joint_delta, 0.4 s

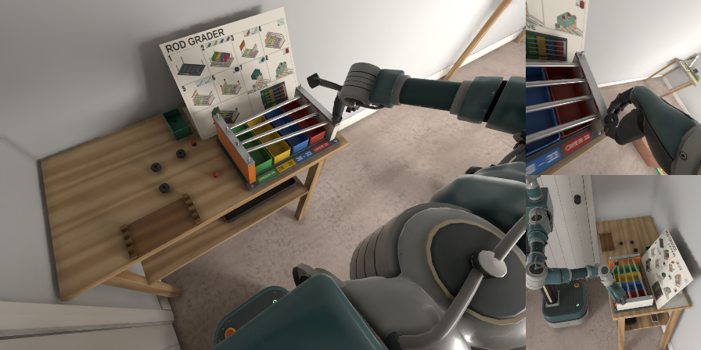R joints 91 93 -112 109 -137 61 -95, 434 -512 110, 1 0 -100, 63 -77 0, 21, tips 16 29 124, 23 63 125, 6 67 125, -10 40 61, -21 39 55. Torso joints 702. Base. Head -32 59. Camera 109 -42 628, 44 -27 -85, -53 -85 0

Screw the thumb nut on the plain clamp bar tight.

R494464505490505584612485t501512497i500497499m500493498r500501497l500501497 B500500500
